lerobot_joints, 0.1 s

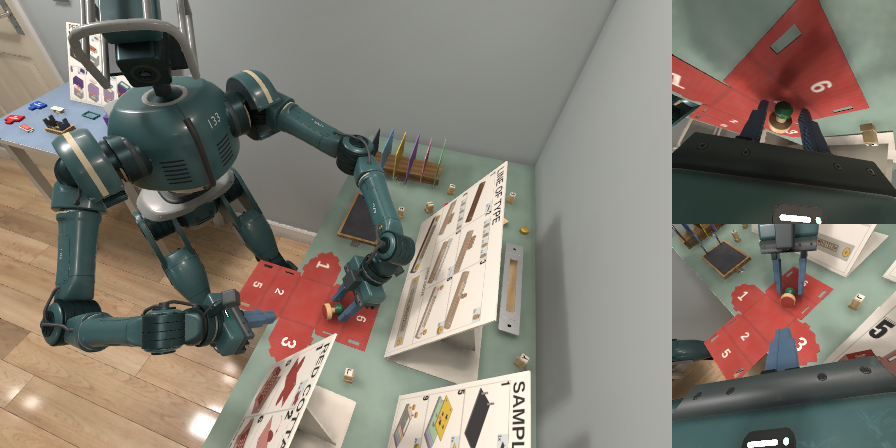R joints 49 33 -33 93 -89 81 -43, 517 -94 889, 10 78 -62, 99 -13 1, 0. L joints 80 18 -82 50 -67 85 93, 562 64 804, -24 -50 -83, 90 -44 0, 43. Torso joints 272. Base. Camera 882 -231 1551, -51 45 -73, 67 75 -1
{"right_j1.pos": 49.0, "right_j2.pos": 33.4, "right_j3.pos": -32.7, "right_j4.pos": 93.4, "right_j5.pos": -89.0, "right_j6.pos": 80.6, "right_j7.pos": -42.9, "right_grip.pos": 0, "left_j1.pos": 79.6, "left_j2.pos": 18.4, "left_j3.pos": -82.0, "left_j4.pos": 50.4, "left_j5.pos": -67.0, "left_j6.pos": 84.5, "left_j7.pos": 92.9, "left_grip.pos": 39, "t1.pos": 271.7, "forward.pos": 0.0, "left.pos": 0.0, "turn_left.pos": 0.0}

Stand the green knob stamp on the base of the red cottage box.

{"right_j1.pos": 49.1, "right_j2.pos": 33.4, "right_j3.pos": -32.7, "right_j4.pos": 93.4, "right_j5.pos": -89.0, "right_j6.pos": 80.6, "right_j7.pos": -42.9, "right_grip.pos": 0, "left_j1.pos": 78.8, "left_j2.pos": 18.5, "left_j3.pos": -82.2, "left_j4.pos": 51.2, "left_j5.pos": -67.4, "left_j6.pos": 83.2, "left_j7.pos": 93.6, "left_grip.pos": 3, "t1.pos": 271.7, "forward.pos": -0.1, "left.pos": -0.3, "turn_left.pos": 0.0}
